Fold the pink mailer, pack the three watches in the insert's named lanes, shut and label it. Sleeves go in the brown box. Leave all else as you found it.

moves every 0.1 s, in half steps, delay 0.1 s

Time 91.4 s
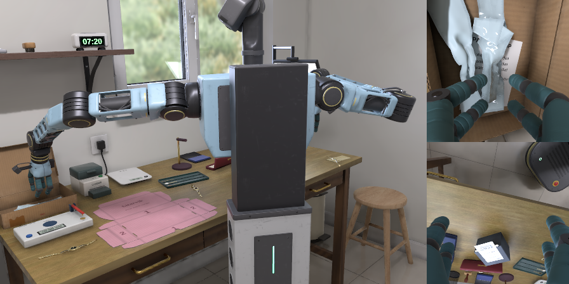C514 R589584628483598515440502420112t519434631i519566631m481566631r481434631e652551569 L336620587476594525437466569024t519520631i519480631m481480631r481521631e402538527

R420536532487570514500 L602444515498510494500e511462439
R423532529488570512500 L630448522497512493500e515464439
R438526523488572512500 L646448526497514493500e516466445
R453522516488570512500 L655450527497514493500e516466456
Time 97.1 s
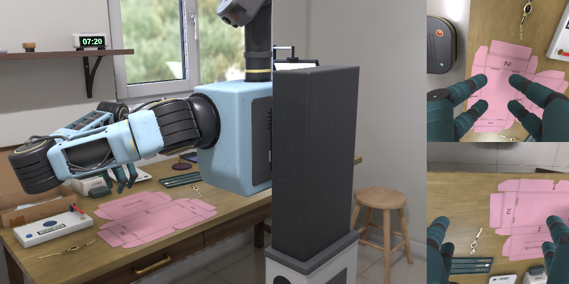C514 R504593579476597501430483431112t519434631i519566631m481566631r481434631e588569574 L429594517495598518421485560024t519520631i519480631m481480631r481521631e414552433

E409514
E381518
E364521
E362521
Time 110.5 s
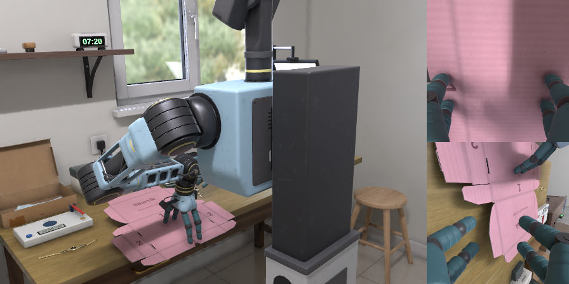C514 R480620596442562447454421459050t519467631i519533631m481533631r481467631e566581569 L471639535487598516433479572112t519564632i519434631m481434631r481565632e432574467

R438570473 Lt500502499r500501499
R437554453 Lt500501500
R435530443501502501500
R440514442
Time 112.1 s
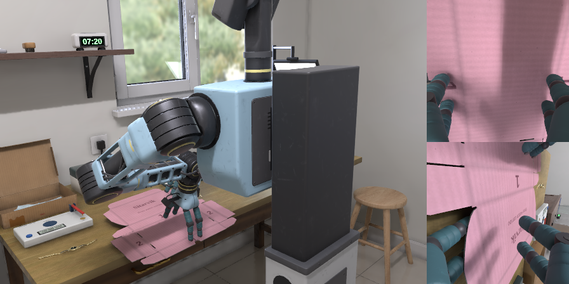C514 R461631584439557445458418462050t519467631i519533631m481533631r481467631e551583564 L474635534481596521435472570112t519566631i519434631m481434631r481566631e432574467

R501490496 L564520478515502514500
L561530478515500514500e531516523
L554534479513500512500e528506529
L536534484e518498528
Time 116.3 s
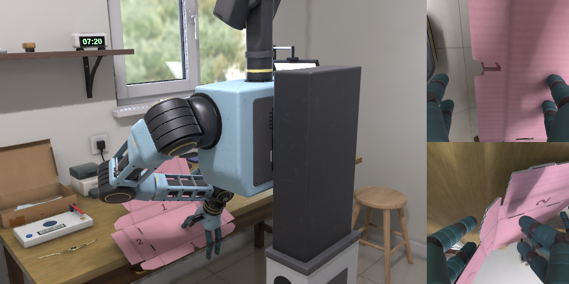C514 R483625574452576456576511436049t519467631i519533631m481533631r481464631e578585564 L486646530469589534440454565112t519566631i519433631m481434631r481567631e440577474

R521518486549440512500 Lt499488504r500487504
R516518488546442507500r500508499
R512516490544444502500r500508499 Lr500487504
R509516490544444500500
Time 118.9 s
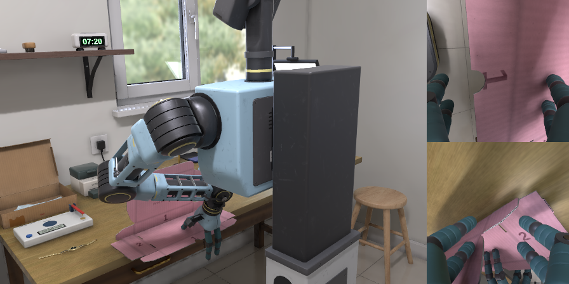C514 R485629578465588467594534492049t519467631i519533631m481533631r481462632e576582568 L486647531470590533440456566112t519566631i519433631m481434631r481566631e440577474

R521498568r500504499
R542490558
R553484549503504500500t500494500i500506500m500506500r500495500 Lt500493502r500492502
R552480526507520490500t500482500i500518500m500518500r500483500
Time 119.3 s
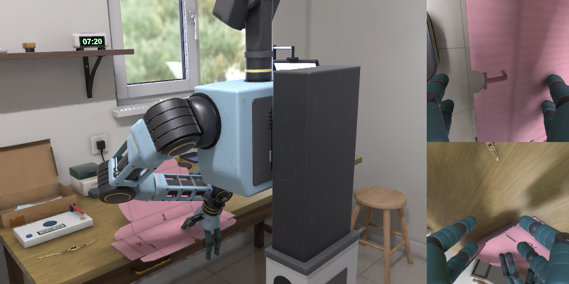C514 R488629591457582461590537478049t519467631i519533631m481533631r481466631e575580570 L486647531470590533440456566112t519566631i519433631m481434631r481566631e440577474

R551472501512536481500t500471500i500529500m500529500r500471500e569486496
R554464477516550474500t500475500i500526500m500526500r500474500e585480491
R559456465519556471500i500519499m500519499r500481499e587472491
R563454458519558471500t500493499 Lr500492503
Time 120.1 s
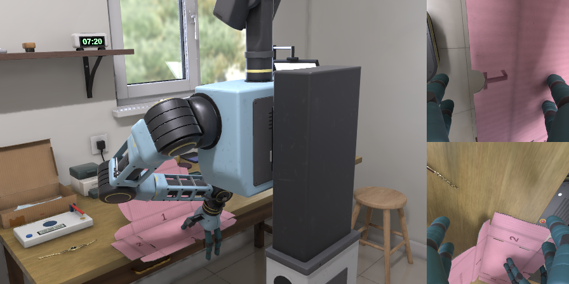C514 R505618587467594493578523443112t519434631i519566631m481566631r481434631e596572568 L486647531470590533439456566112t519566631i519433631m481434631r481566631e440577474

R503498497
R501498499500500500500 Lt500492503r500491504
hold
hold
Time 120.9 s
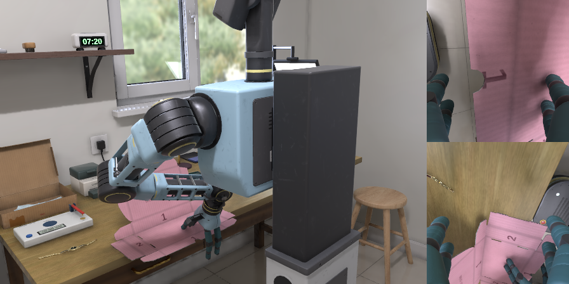C514 R506618585469595495577522440112t519434631i519566631m481566631r481434631e597571568 L486646531471590532439456567112t519564632i519433631m481434631r481565632e439576474

R492512444507506501500 L504458490r500495501
R492514441509508502500 L505442488499498499500t500502499r500501499
R492514441509508502500 L505440488500486494500t500506498r500506498
R492514441509508502500 L500446492498470490500t500506498r500507497e492480509
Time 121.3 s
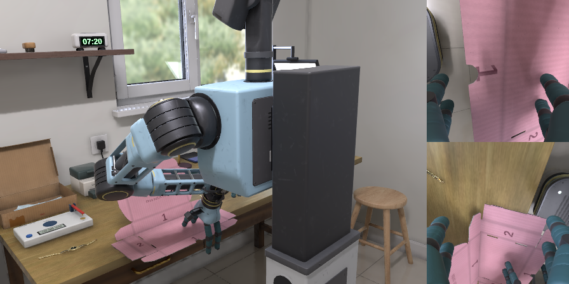C514 R505620577469595499575524438112t519434631i519566631m481566631r481434631e598573566 L486641530472591531439458567110t519560633i519433631m481434631r481558634e438575474

R493514442511508502500 L486452492498450485500r500506498e488478508
R493514442511510502500 L470454494499434480500t500502499e484484496
R493514442511510502500 L456462495499426477500
R492514441511508502500 L445470495498420476500
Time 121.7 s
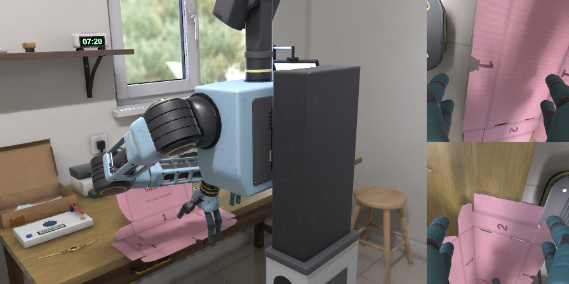C514 R504623568467594506571529436112t519434631i519566631m481566631r481434631e598576564 L485632529473593524422464551112t519565631i519433631m481434631r481565631e436572475

R493514439511508502500 L439478495498420476500
R492514441511508502500 L436482496498418476500
R493514442510510501500 L436484496498420476500
R493514442511510502500 L436488498498420476500
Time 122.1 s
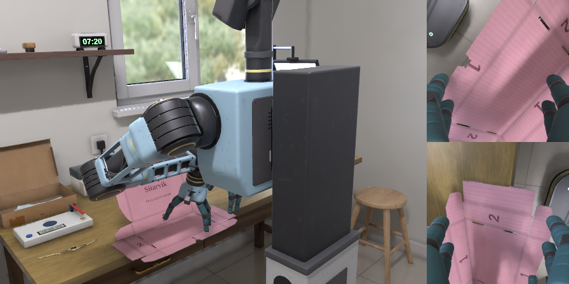C514 R503625559467593514568534435112t519434631i519566631m481566631r481434631e597581560 L476628528478597511403477511112t519566631i519433631m481434631r481566631e432573469

R492514441510508504500e479528478 L435496505498420476500
R488514440510508504500e463492531 L438504514498418476500
R485520443509508502500e435454582 L446516521499418477500
R487528452509508502500e411428608 L453528525499422477500
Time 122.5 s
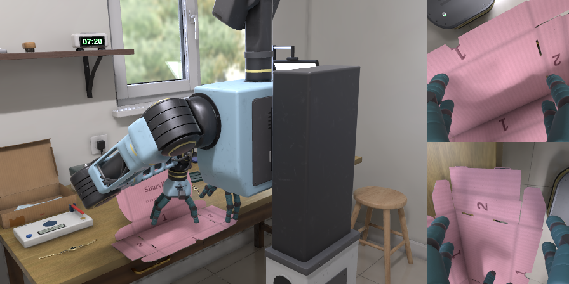C514 R501628550466592521564539434112t519434631i519566631m481566631r481434631e593585558 L466627529489599502406490467112t519566631i519433631m481434631r481566631e430575463

R487538467506506500500e410434591 L464540521499440483500
R488542478e419452561 L477544517500460489500e515524492
R481544485e432474532 L488538508
R474540490e444490516 L497532503
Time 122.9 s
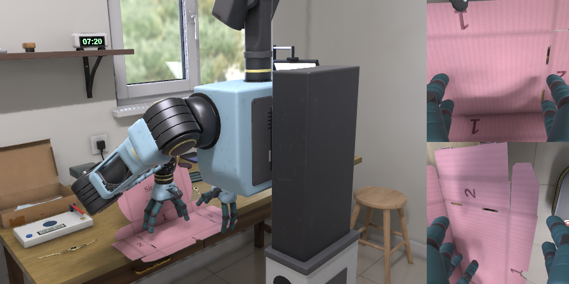C514 R498634543466590526561543433112t519434631i519566631m481566631r481434631e577575573 L459633533500600499425499434112t519566631i519433631m481434631r481566631e433579462

R469530501e458498507 L499528499
R468518511e469498504 L500526497
R472508518 L501526499
R479502516 L501524499
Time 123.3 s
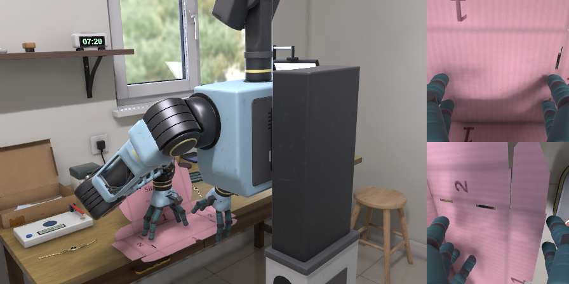C514 R494639543466590526561542433112t519434631i519566631m481566631r481434631e572575574 L459638533501600499426500433112t519566631i519433631m481434631r481566631e434580461

R488500510 L501518499
L500514497i500501500
L500514497500500500500
R496500504i500497502m500498502
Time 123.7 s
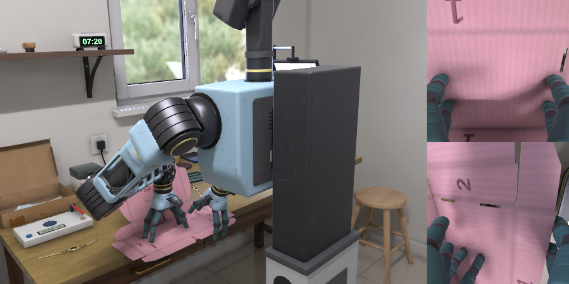C514 R491639545467591526561542433112t519434631i519569630m481568630r481434631e570574574 L459639533501600500426500432112t519567631i519433631m481434631r481567631e434580461

Ri500496502m500497502 Lt500499501r500498501
Ri500495503m500496502 Li500501501
Ri500494503m500495502 L500514497
Ri500493503m500494502 L500518497r500497501
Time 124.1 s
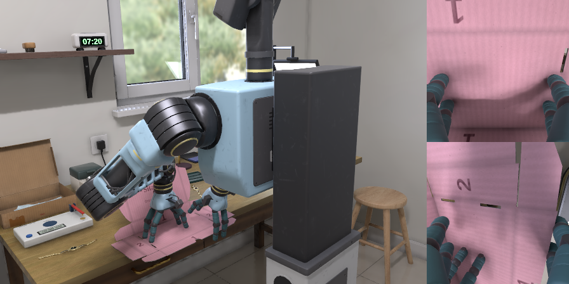C514 R491639545467591526561542433112t519434631i519570630m481569630r481434631e570574574 L459640533500600500426500432112t519567631i519434631m481434631r481567631e434580461

Rm500494502 Lt500498501m500499500
Ri500492503m500494502
Ri500492503m500494502
Ri500492503 L500520497r500496502
Ri500492503m500494502 Lt500497501i500502501
Ri500492503
R494498503
R495490506i500492503m500495502
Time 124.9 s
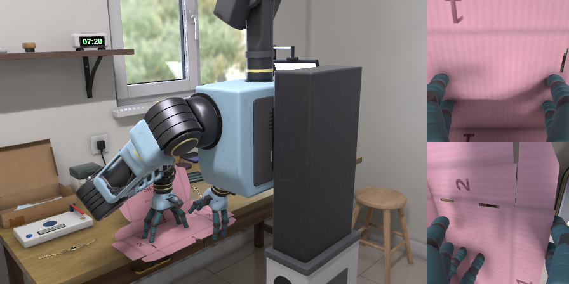C514 R491639545467591526561542433112t519434631i519567631m481566631r481434631e570574574 L459640533500600500427500432112t519567631i519433631m481434631r481567631e434580461

R495478506501498501500 Lr500495502
R493470507 Li500503501m500500499
R492464509501496501500 Lt500497501
R489460512i500492502
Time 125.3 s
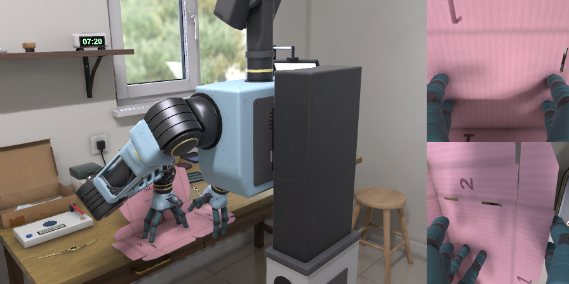C514 R491636545466591526562542434112t519434631i519567631m481566631r481434631e570573575 L459640533500600500427500432112t519566631i519433631m481434631r481567631e434580461

R485454516
R480454519500500500500m500495502
R474458525 Lm500500501r500494502
R470466530 L501518496i500504502
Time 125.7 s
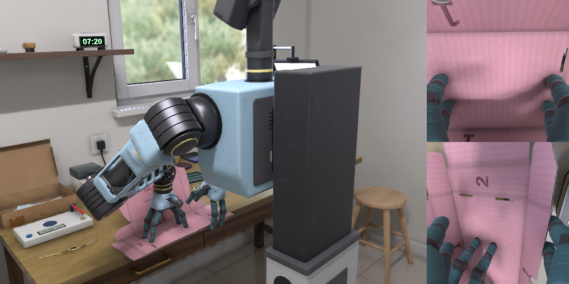C514 R489629547466590526562542434112t519434631i519563632m481564632r481434631e570570577 L459640533500600500427500432112t519566631i519433631m481434630r481567631e434580461

R466474534i500496501m500498501 Lm500501501
R465486535i500497501 Li500505502
R465496538m500498501
R467508535i500496502m500498501
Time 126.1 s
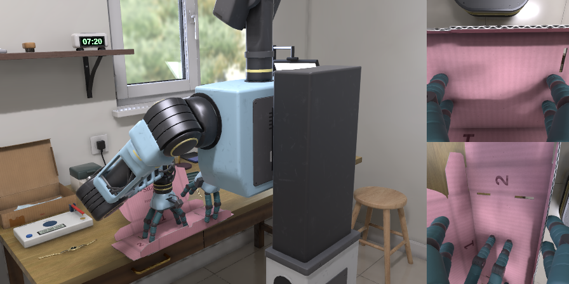C514 R485626552466591525563542434112t519434631i519565631m481565632r481434631e568569577 L458640533500600500427500432112t519566631i519433631m481433631r481566631e434580461

R472520531499500499500
R482522519485500486500 Lm500501501r500494502
R495518506471500473500m500497501e472490504 Li500505502
R504516496463500466500e469488504 Li500506502
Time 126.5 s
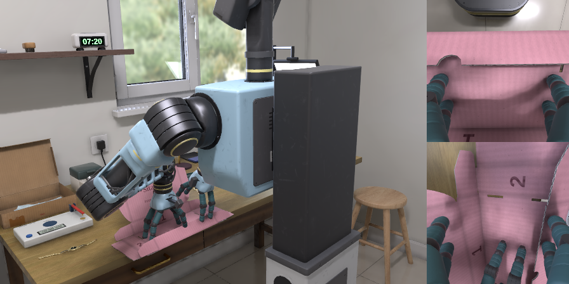C514 R480628556468592523563539433112t519434631i519567631m481566632r481434631e565569578 L459640533500600500427500432112t519566631i519433631m481433631r481567631e434580461

R508516491465500467500
R509516490468500470500m500499500 Lt499497502
R511518488470500470500 Lm500502501
R512524481476500467500i500497501m500500499
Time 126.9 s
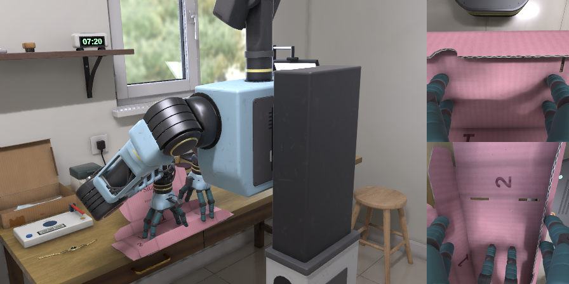C514 R482631555488599503568510428112t519434631i519564632m481564632r481434631e560568578 L459640533500600500427500432112t519566631i519433631m481434631r481567631e434580461

R515530475482498464500i500498501m500501499 Li500506502r500493503
R512528478484498467500 Lt500496501
R508522486485498475500i500499500m500502500
R503520494489500485500i500499500 Lm500502500
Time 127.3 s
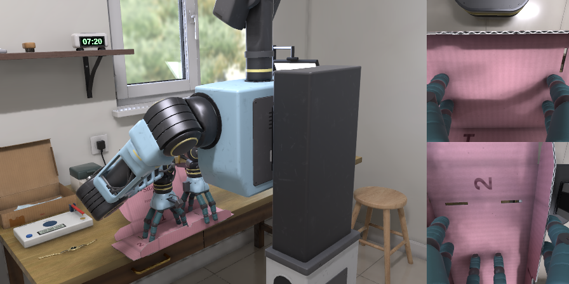C514 R485636551507599491569489428112t519434631i519564632m481565631r481434631e553570575 L459640533500600500427500432112t518566631i519434631m481434631r481566631e434580461

R500522497i500501500m500501500
hold
R500518500
R500518500i500499500 Lm500502501
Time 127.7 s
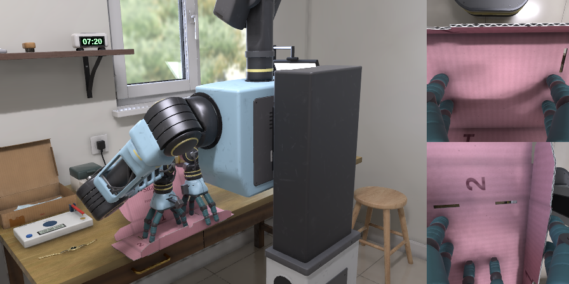C514 R485637550510599489568485428112t519433631i519566632m481566631r481433631e552570575 L459640533500600500427500432112t518566631i519433631m481434631r481566631e434580461

Ri500499500
hold
Rt500501500r500501500 Li500507502
Rr500501500 Lr500492502
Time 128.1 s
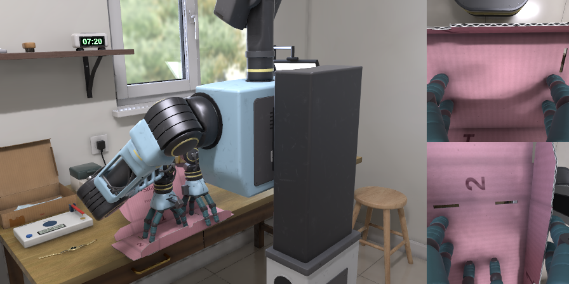C514 R485637550509599490568487428112t519433631i519566631m481567631r481433631e552570575 L459640533500600500427500432112t518566631i519433631m481434631r481566631e434580461

R499518501r500501501 Li500507503
Rt500502501m500498501r500502501
hold
Rt499502501 Lm500503502r500493503
Li500508503
R500518500m500497501r500501501
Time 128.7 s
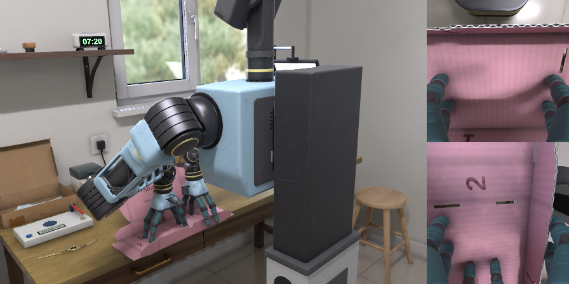C514 R485637551509599491568487428112t519434631i519566631m481567631r481434631e552570575 L459639533500600500427500432112t518566631i519434631m481434631r481566631e434580461

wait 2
L500512497
Rt499502501 L500504497
L500498497
L500488497t500494500i500509501m500507500r500491501
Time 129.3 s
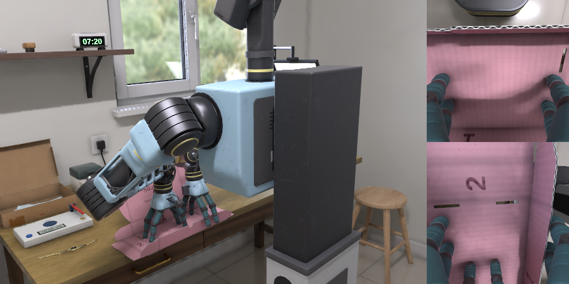C514 R485637550508599491568488428112t519434631i519566631m481566631r481434631e553570575 L459639533500600500427500432112t518565631i519435632m481434631r481565631e434580461

L499464499t500488500i500512500m500512500r500488500
L499436501i500509499r500491499
Rt499501501 L499416501t500490499i500507498m500509499r500492498
L497414500t500490499i500508499m500509499r500491499
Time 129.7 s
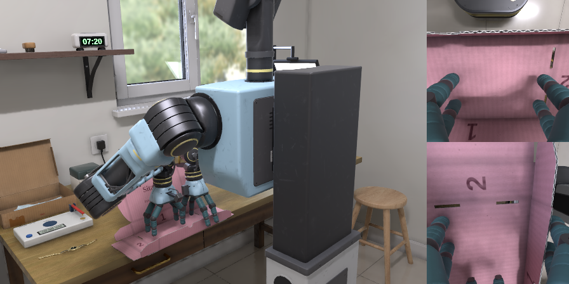C514 R485637551508599491568488428112t519434631i519566631m481566631r481434631e553570575 L459633533500600500426500432091t518554632i519446632m481445632r481554632e433579461

L488436495500500497500t500489499i500510499m500510499r500490499
L477466490503500494500t500488500i500511500m500511500r500488500
Ri500500499 L467488483504500493500t500487500i500511500m500512500r500488500
Ri500501500 L458500480507498493500t500487500i500512500m500512500r500488500
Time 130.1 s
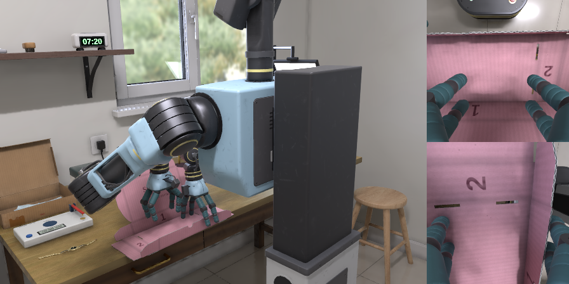C514 R485637551509599491568488428112t519434631i519566631m481566631r481434631e552570575 L457623532502600501426502432067t518541631i519457631m481456631r481543631e430576461

Ri500501500 L454504476507498493500t500488500i500512500m500512500r500488500
L452506475507498493500t500488500i500512500m500512500r500488500
Ri500499500 L451506474507500493500t500488500i500512500m500512500r500488500
Ri500499500 L451506474507500493500t500489500i500512500m500512500r500488500
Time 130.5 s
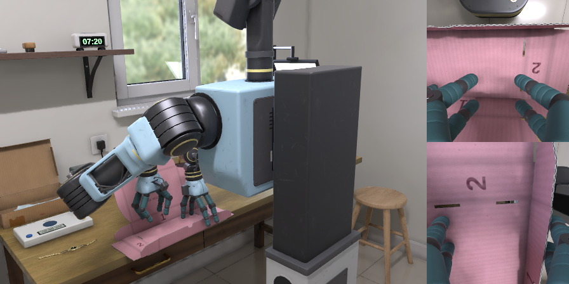C514 R485637551509599491568488428112t519434632i519567631m481566631r481434631e552570575 L449623528507600505427509432035t518523631i519472631m481471631r481527631e426575451

L452506475507498493500t500495500i500512500m500513500r500489500
L452506475507498493500t500496500i500506500m500506500r500495500
Rt499501500 L452506475507498493500i500505500m500506500r500495500
Rm500499500 L451506477507500493500t500494498i500508497m500508497r500492497
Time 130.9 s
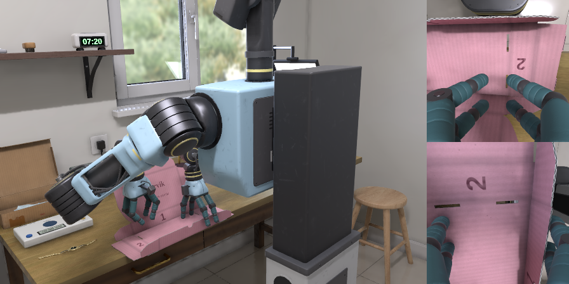C514 R485637551509599491568488428112t519434631i519566631m481566631r481434631e552570575 L441624523511599510428514432019t518517631i519482631m481481631r481518631e424574443

L452506475507500493500t500499500i500502500m500503500r500498500
L449506475507498493500
Rt498501500r500500499 L451506474508498491500t500502501
L451506474507498493500
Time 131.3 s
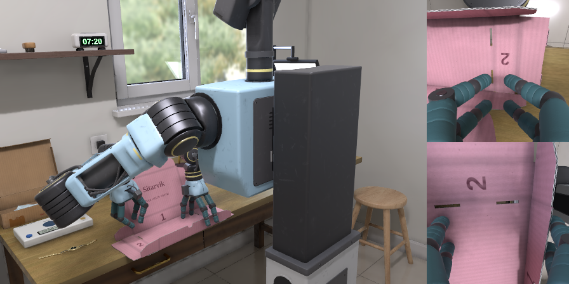C514 R485637551508599491568488428112t519434631i519566631m481566631r481434631e553570575 L435624520515598513429520432015t518515631i519484631m481485631r481515631e423572438

L452506475507500493500
L452506475507500493500
Rt498501501r500500501 L451508479507498493500
L451512485507498493500
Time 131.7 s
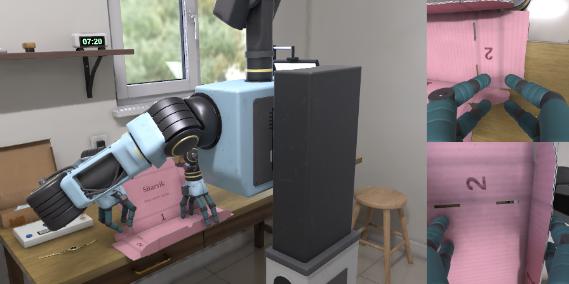C514 R485637551509599491568488427112t519434631i519566631m481566631r481434630e552570575 L427625516519597517430526433016t518516631i519484631m481484631r481516631e422570431

Rm500499501 L457520499505498494500
R501518501 L465526514505500494500
L476532526
Rm500498501 L483536533
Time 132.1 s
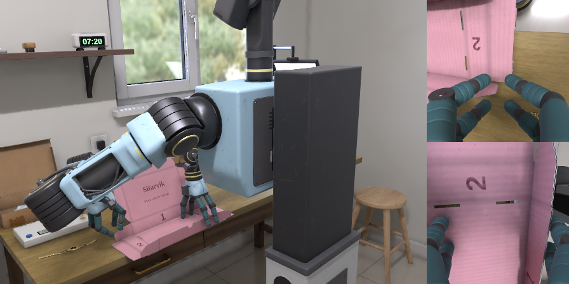C514 R485637551508599491568488427112t518434631i519566631m481567631r481434631e552570575 L421628515523595521432531433016t518516631i519484631m481484631r481516631e422570429

Rt499501500 L491540530
L495542526
Rr500499500 L501540517
L503536511
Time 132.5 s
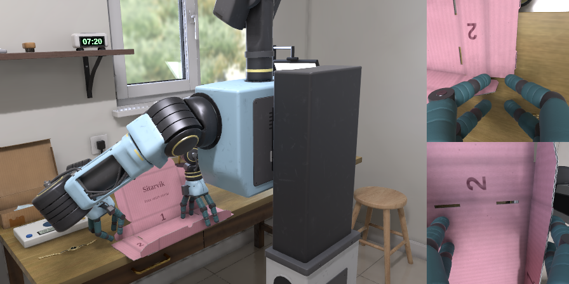C514 R485637551508599491568488428112t518434631i519566631m481567631r481434631e553570575 L419634520523595521432531434016t518516631i519484631m481484631r481516631e423573434

L513522498
Rt499501501 L522506485
Rm500497501 L530494476
L534488472
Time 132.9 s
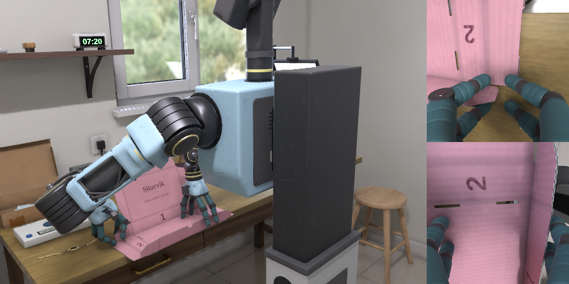C514 R485637551508599491568488428112t518434631i519566631m481566631r481434631e553570575 L421637519523595521432531434016t518516631i519484631m481484631r481516631e424574435

L543486474
L550484481
L556484495
L555486505
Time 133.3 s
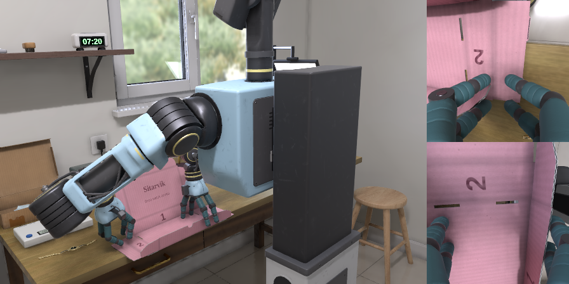C514 R485637551508599491568488428112t518434631i519566631m481566631r481434631e553570575 L428635515522595521432531434016t518516631i519484631m481484631r481516631e424573429

L540490510m500499500
L523496508
hold
Rm500499501
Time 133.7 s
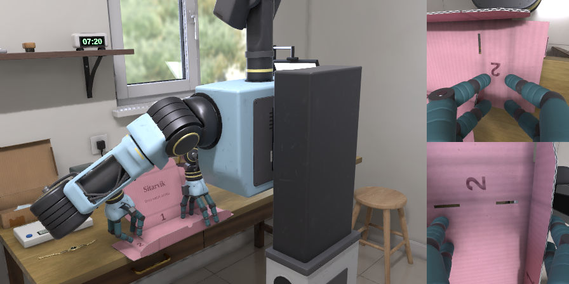C514 R485637551508599491568488428112t518434631i519566631m481566631r481434631e553570575 L435633516522595521432531434016t518516631i519484631m481484631r481516631e424574429

hold
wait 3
Rm500497500 L499504504
Rt500502500 L500504506
hold
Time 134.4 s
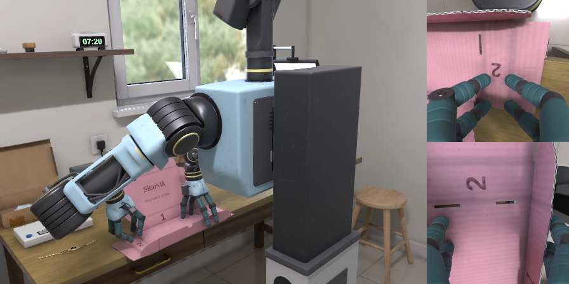C514 R485637551508599491568488428112t518434631i519566631m481566631r481434631e553570575 L435633516523595521432531434016t518516631i519484631m481484631r481516631e424574429

L499502504
Rt500502501r500500499
hold
hold
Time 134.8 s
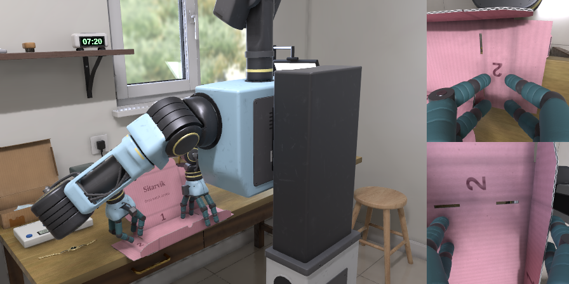C514 R485637551508599491568488428112t519434631i519566631m481565631r481434631e553570575 L435634517523595521432531434016t518516631i519484631m481484631r481516631e424574429

Rm500499501 L512502514
L524502527
Rm500499501r500500501 L530502538
L529504543
